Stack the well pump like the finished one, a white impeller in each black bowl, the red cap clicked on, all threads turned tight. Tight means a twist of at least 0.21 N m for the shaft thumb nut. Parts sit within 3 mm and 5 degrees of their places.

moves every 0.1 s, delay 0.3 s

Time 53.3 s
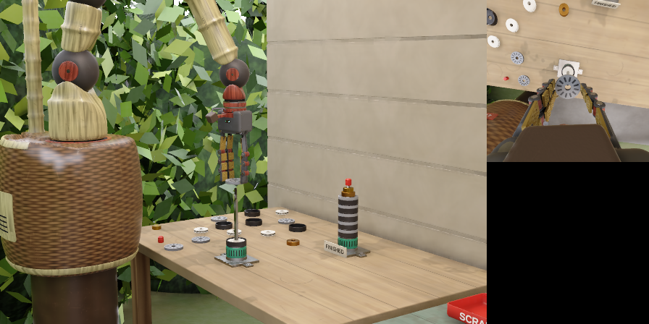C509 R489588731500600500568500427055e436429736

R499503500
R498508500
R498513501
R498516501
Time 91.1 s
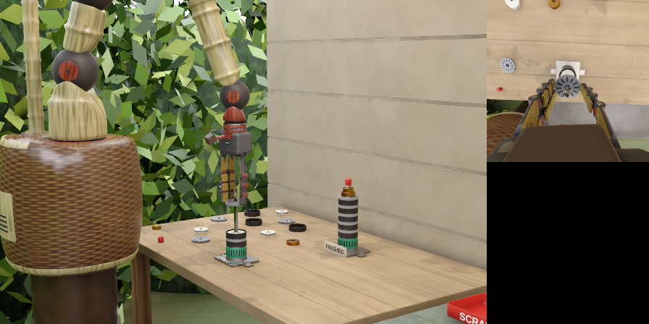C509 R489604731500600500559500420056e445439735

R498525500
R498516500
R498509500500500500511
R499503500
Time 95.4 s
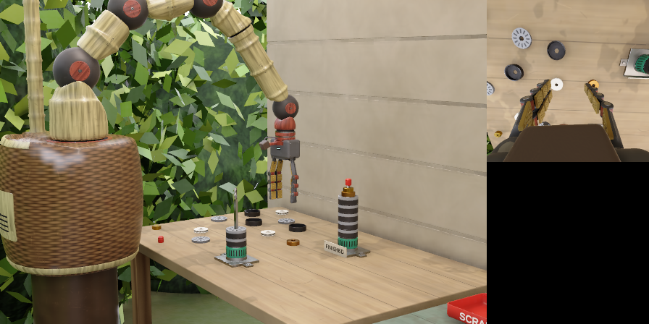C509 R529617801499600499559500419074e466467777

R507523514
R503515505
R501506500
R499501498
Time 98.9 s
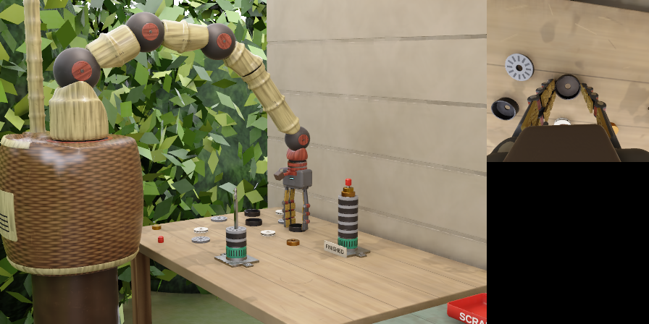C509 R539643817500600500566499425057e474495787

R497481495
R492470487500500500500
R486464476
R482462468
R479465463
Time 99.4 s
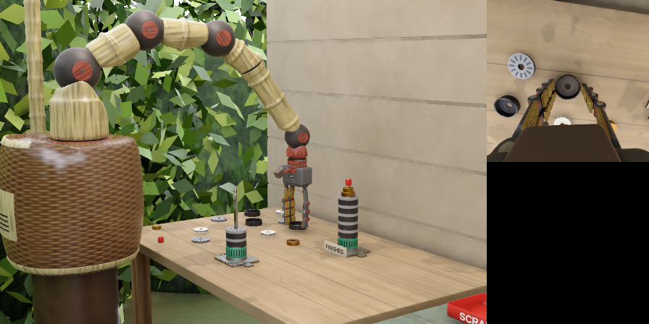C509 R539640817501600501566500425057e473492786

R477468461
R477470460
R477471460
R477471460
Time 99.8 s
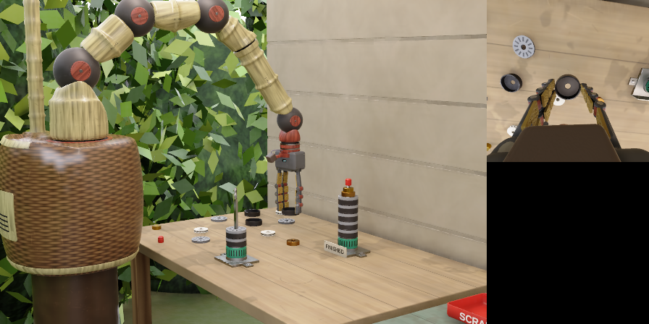C509 R531625804501600501566500425057e469474779

R477471460
R477470460
R476470460
R477470460
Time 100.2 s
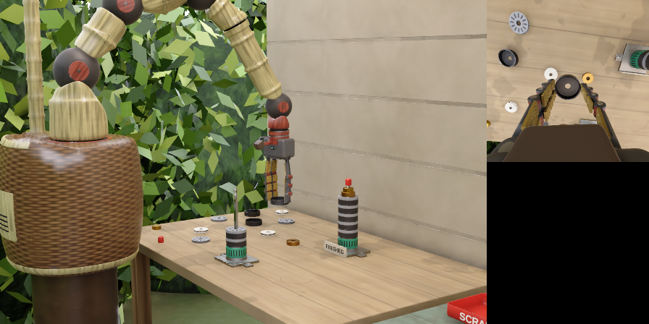C509 R522613788501600501566500425057e462458768

R477472459
R476473459
R475476458
R475478457
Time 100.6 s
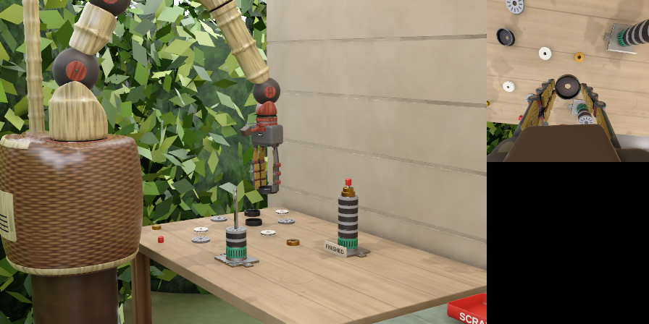C509 R512601771501600501566500425057e453445758

R474482455
R474486455
R475491459
R479494465
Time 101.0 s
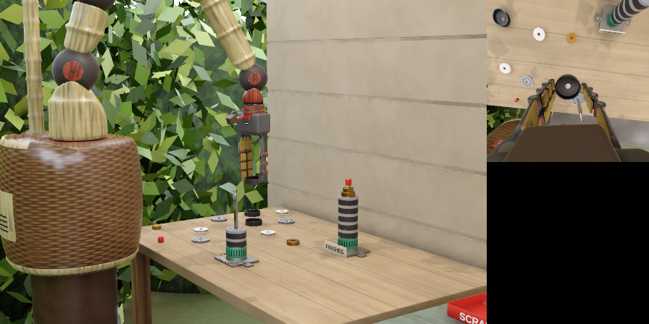C509 R502591753501600501566500425057e443434747

R485497475
R490498485
R495499493
hold
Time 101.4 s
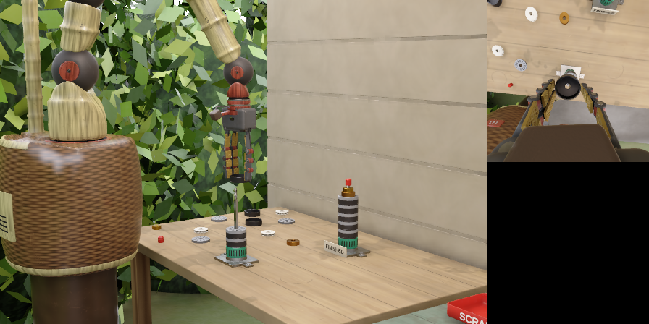C509 R492587735501600501566500425057e435429738

hold
hold
hold
hold
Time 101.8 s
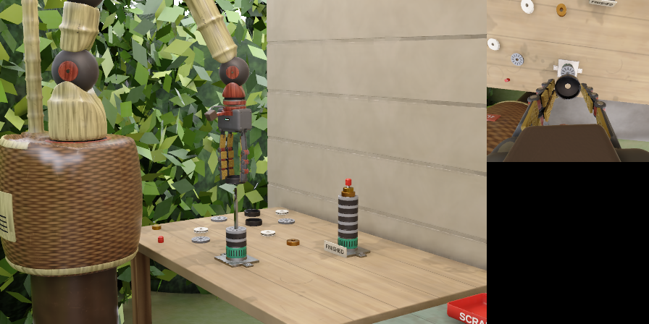C509 R489587731500600500566500425057e434429737

R498498500
R498498501
R498498501
hold
hold
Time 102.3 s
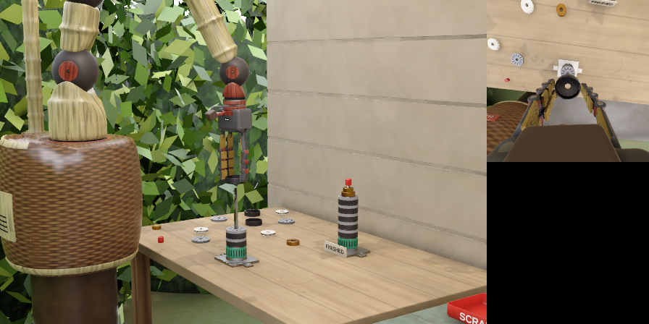C509 R489587731500600500566500425057e434429737

R498503500
R498508500
R498511500
R498512500
R498516500
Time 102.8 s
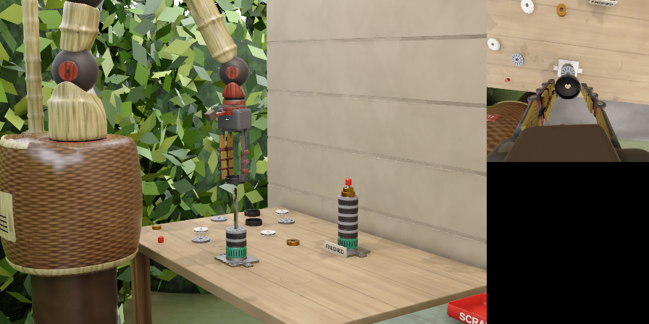C509 R489587731500600500566500425057e434429737

R498518501
R498516501
R499513500
R498515500
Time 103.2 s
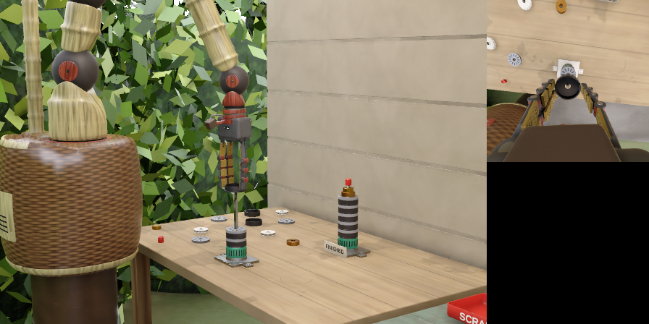C509 R489594731500600500566500425057e439433736

R498520500
R498527500
R498531500
R498529501
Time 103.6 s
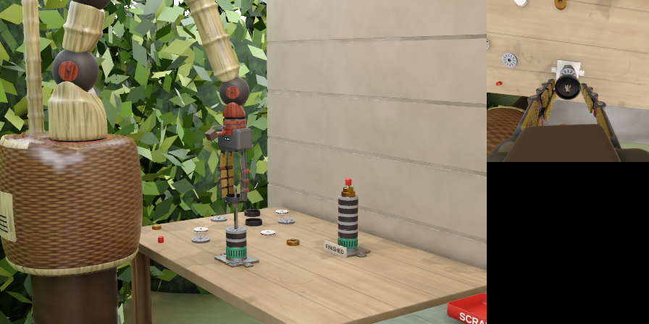C509 R489601731500600500566500425057e444438736

R498524501
R498516500
R498508500500500500510
R498502500
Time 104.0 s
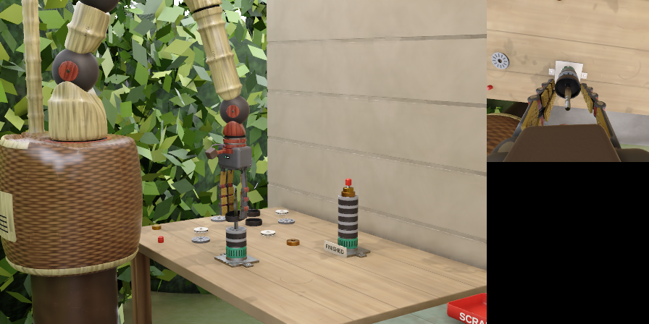C509 R489614731500600500566500425057e452447735

hold
hold
hold
hold
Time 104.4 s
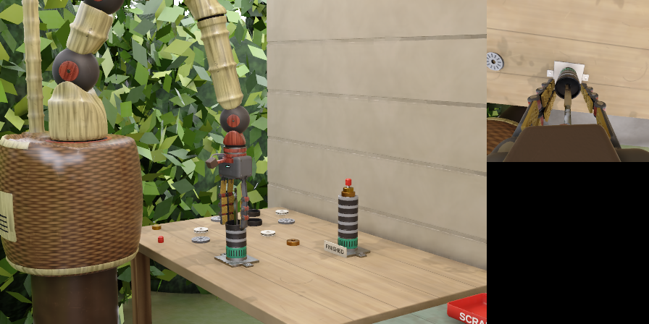C509 R489619731500600500566500425057e455451735

hold
hold
R499490501
R499480501
R499464500
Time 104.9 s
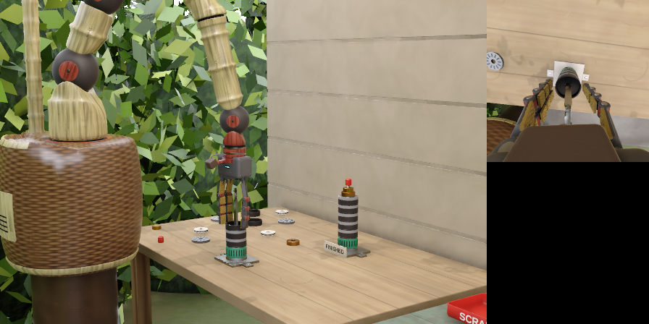C509 R489619731500600500566500425067e455451735

R498452500
R500447502
R500451505
R504464513
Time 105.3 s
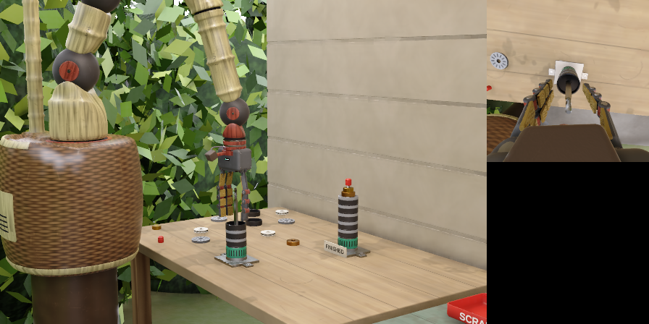C509 R489612731500600500566500425067e450445735

R508481523
R512500535
R515514543
R514523546
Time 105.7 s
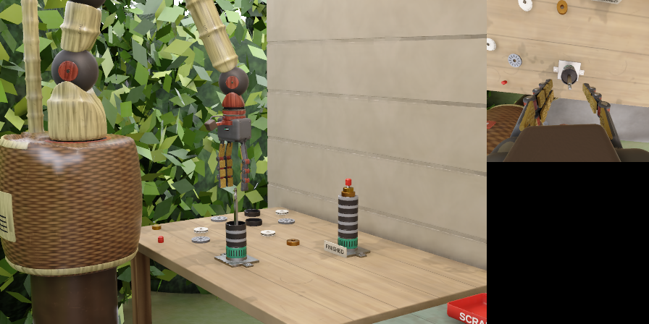C509 R489592734500600500566499425067e438432738

R514524547501500499496
R513524547
R513524547
R514524546
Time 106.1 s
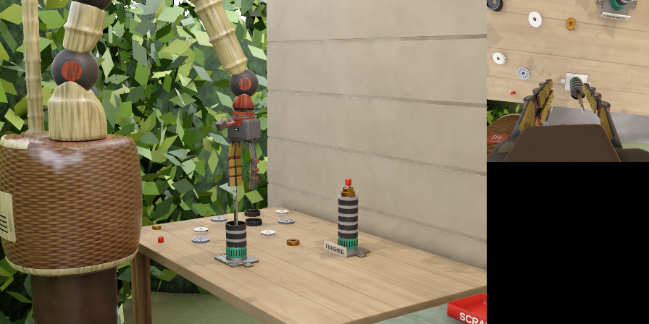C509 R496597751499600499566500424067e444437747

R515524547
R515525547
R514526547
R514527545
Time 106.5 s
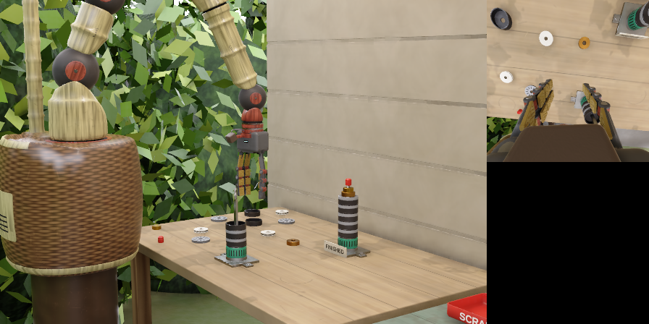C509 R503608771500600499566500424065e453447759

R514528543
R511530536
R508531527
R505525514
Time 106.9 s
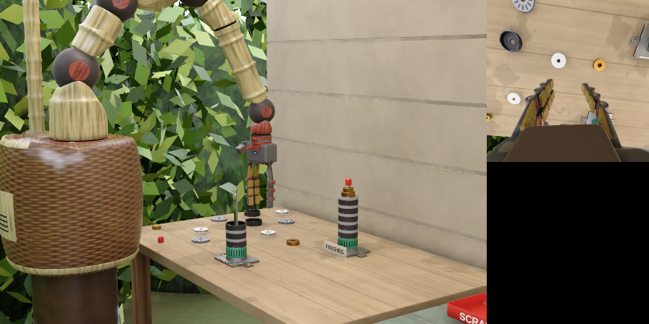C509 R510619791500600499566500424063e460460772

R502516505
R500506500
hold
R500498499
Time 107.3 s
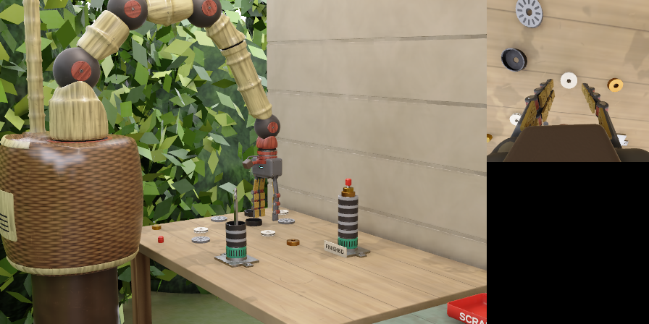C509 R514632803500600499566500425063e464473781

R500499499500500500500
hold
hold
hold
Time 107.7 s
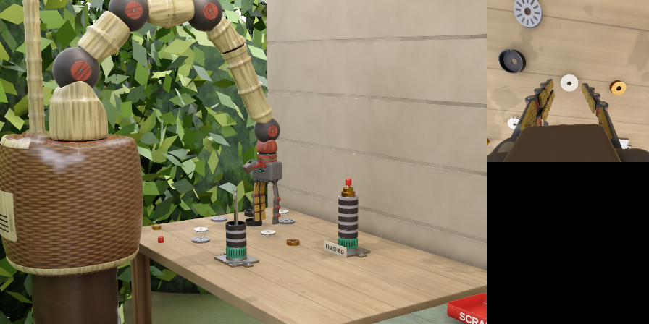C509 R514634803500600500566500425063e465474781

hold
hold
R500498499
hold
hold
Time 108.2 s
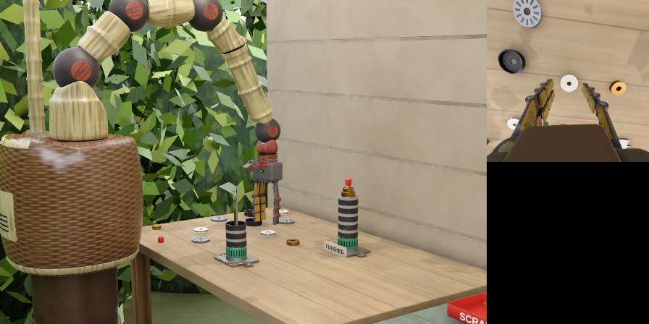C509 R514634803500600500566500425063e465475781

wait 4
R499504498500506500500
R498510496500512500500
R498515496500515500500
R499516497500516500500
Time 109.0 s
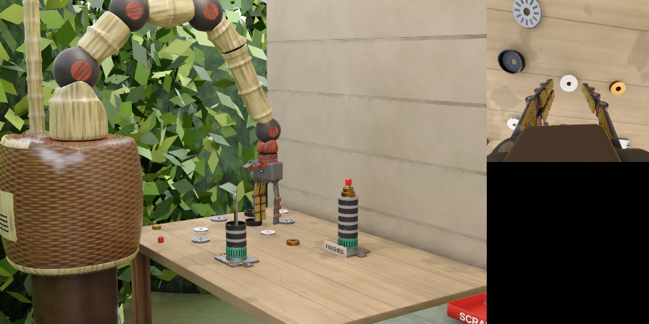C509 R514635803500600500565500424063e465475781

R499513498500511500500
R499508499
hold
hold
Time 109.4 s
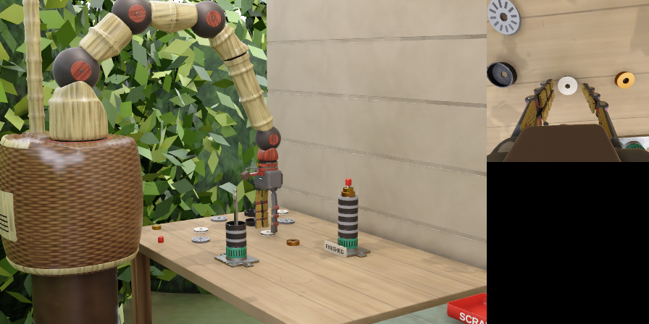C509 R514641802500600500547500412063e467480781

R498499500500500500480
R499499500
hold
hold
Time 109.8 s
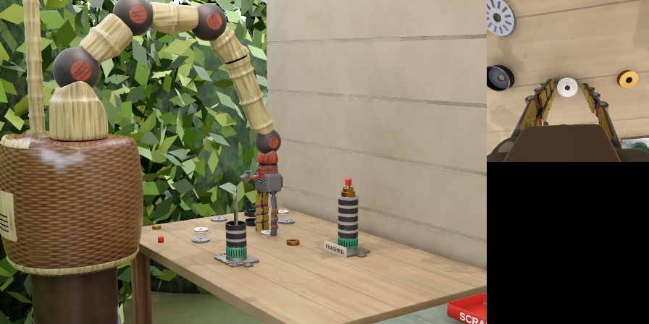C509 R514643802500600500546500411063e468481781

hold
hold
hold
hold
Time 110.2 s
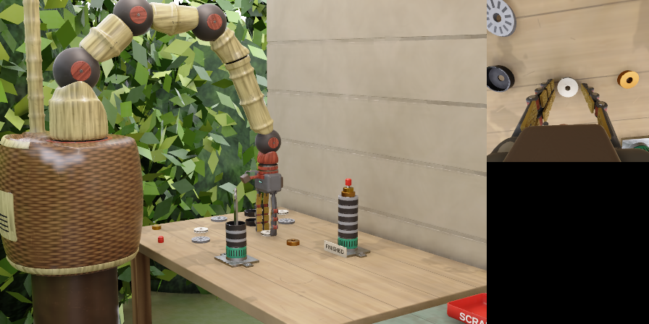C509 R514643802500600500545500411057e468482782

hold
R499498499500500499496
hold
hold
hold
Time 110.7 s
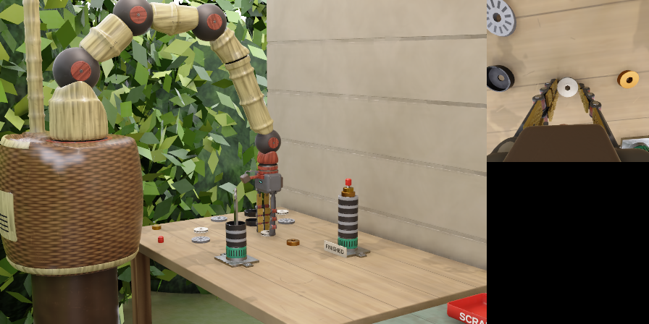C509 R514643802500600500545500411045e468482782

hold
hold
hold
R499491498
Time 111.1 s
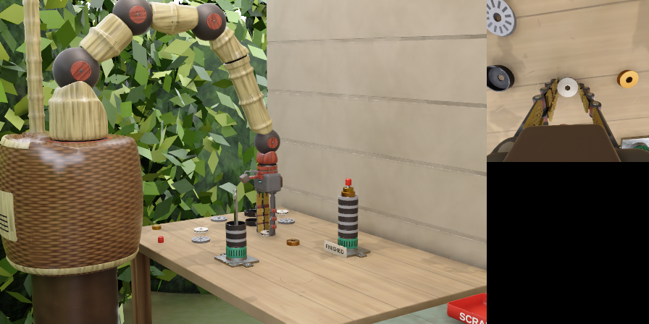C509 R514643802500600500546500411045e468481782

R498481495
R495468487500499500500
R491459477
R489456469500498501500
R487458464
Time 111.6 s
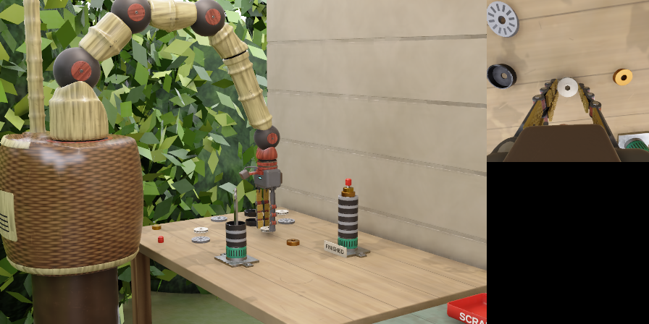C509 R514638801501600500546499411045e467478781

R487460462500499501500
R487461462500498501500
R486462461
R485462461499499501500
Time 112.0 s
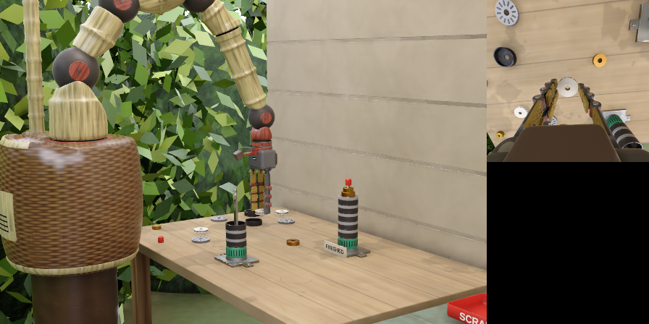C509 R509620788501600500548500412045e461462772

R485462460499499500500
R485463459499498500500
R485467457499498501500
R484470456
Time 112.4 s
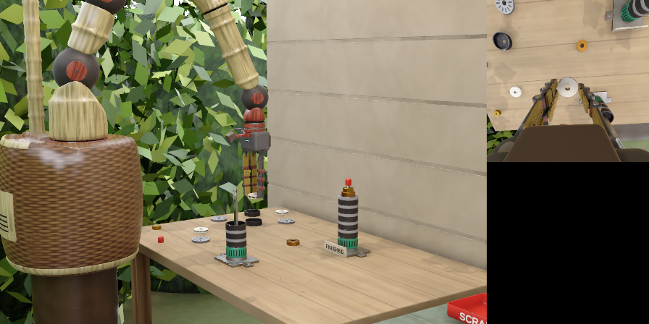C509 R503604771501600501550500413045e452446760

R483476453499499501500
R483481451499498500500
R483487454
R485492460499499501500
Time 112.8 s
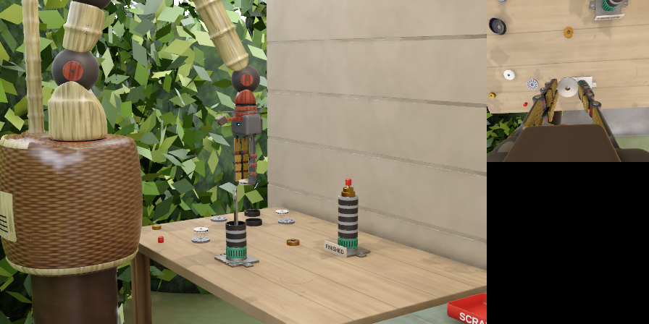C509 R497591753501600501551500414045e441435749

R489496471
R493498482
R496499492
hold
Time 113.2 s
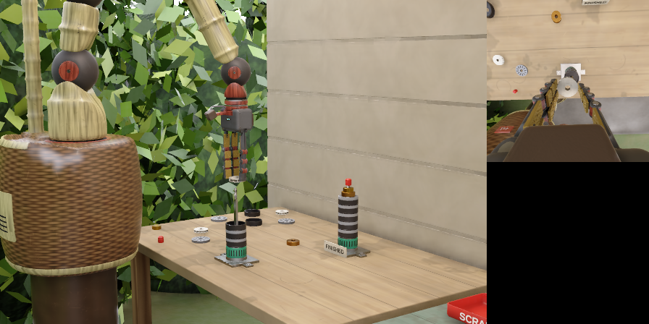C509 R490587734500600501553501415045e434429739

hold
hold
hold
hold
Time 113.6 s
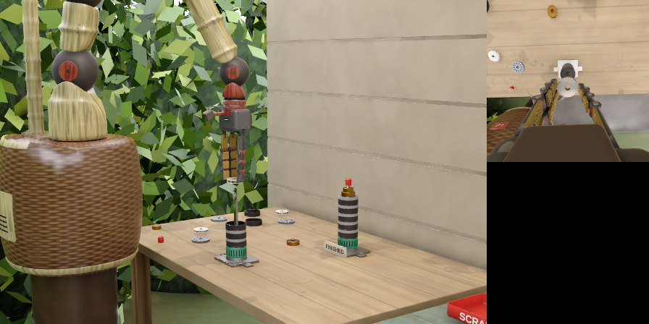C509 R489587731500600500553500415045e433429736

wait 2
R498503501
R498509501
R498513501
R499515500
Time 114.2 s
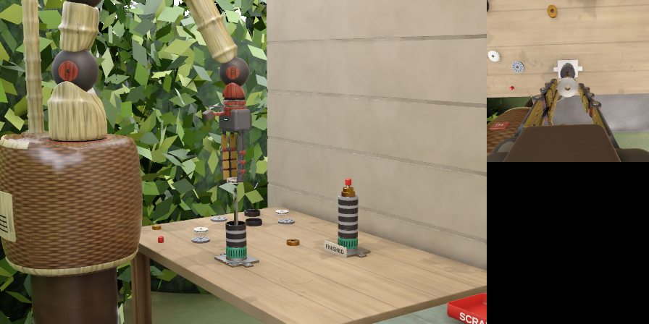C509 R489587731500600500553500415045e434429736

R499517500
R498518500
R498516500
R498515500
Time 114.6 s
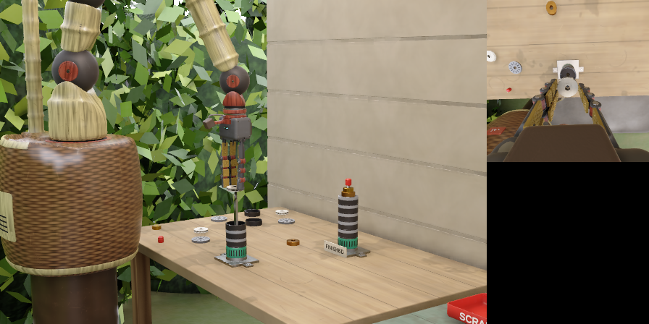C509 R489594731499600500553500415045e438433736

R499520500
R498528500
R497532500
R498529500
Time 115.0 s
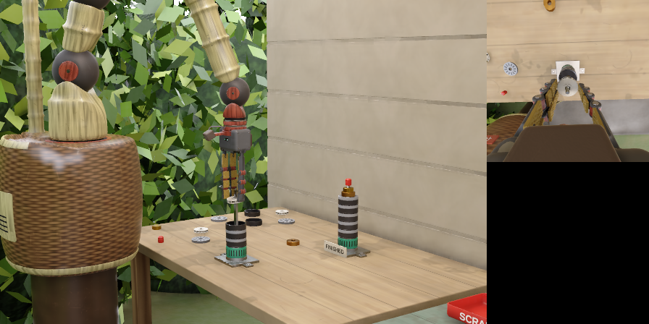C509 R489601731500600500553500415045e443438736

R498520500
R497511500500500499510
R497503500
hold
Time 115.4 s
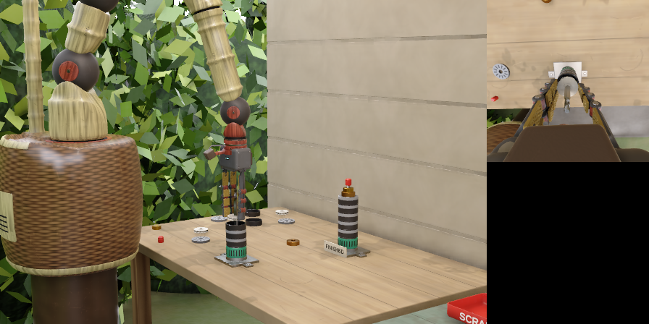C509 R489615731499600500553500415045e451447735

R498499500
hold
hold
hold
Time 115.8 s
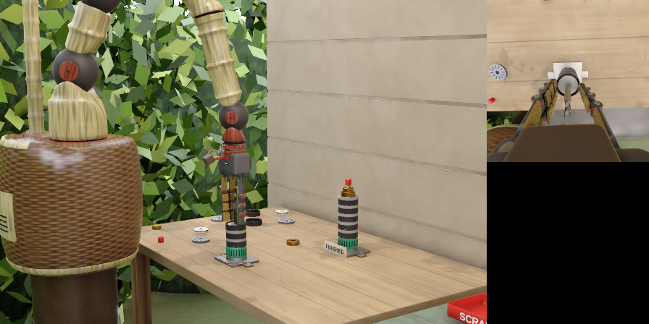C509 R489617731500600500553500415052e453449734

hold
R498489501
R498479500
R499463500
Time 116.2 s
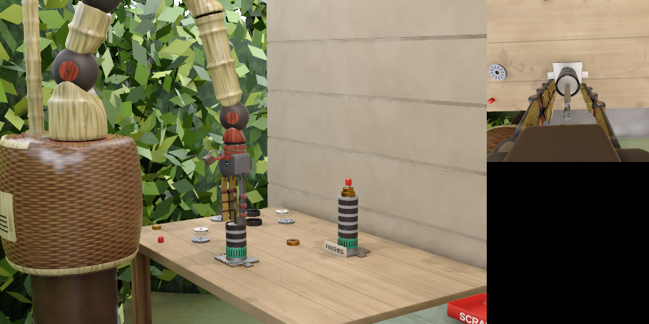C509 R489617731500600500553500415055e453449734

R498452501
R497447504
R494450510
R488462522
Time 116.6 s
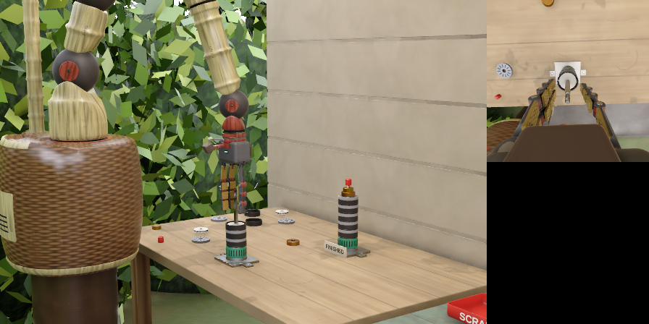C509 R489606731501600500553500415055e448443735

R482476533
R477495542
R476510545500500501519
R475523544
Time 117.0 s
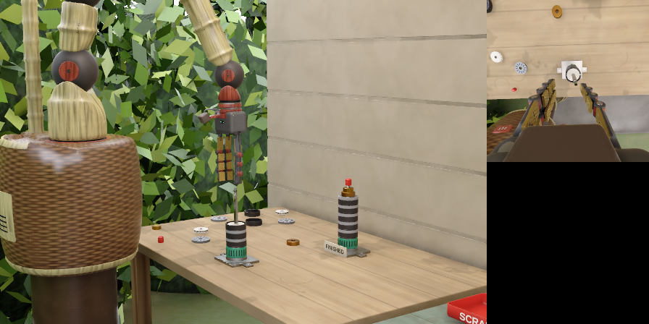C509 R485588738501600500553499415055e433429739

R476530541
R478535538
R479538536
R480540534
